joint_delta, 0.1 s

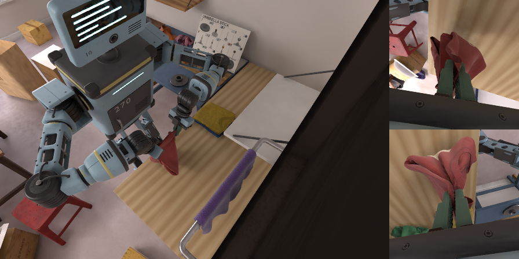R joints 106 45 -93 124 -78 68 -16, 343 -94 1011, -16 36 -92, -99 -8 14, 6. L joints 90 35 -78 123 -91 77 -4, 338 39 996, -13 -37 -92, 99 -2 -14, 5. Torso joints 479. Base. Camera 813 -345 1854, -39 43 -81, 77 63 -4

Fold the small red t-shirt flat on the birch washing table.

R480482490445521507446501 L481494495449518497441495 B500500500
